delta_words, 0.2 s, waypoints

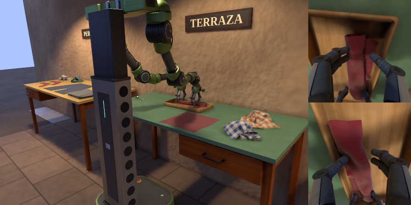R 332 520 1858, -7 99 -8, -71 -10 -70, 53, tips 0 -36 146, 12 35 147, -12 34 147. L 219 519 1970, -7 99 -8, 70 11 71, 48, tips 0 33 146, 12 -32 147, -12 -32 147. Base. Camera 1355, -1 26 96, 100 4 0

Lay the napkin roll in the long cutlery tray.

R right 2 up 4 away 2 tipaway 0t500500500i500500500m500500500 L right 3 up 3 away 3 tipaway 1 tipright 1 open 1t500501500i500500500m500499500 B500500500
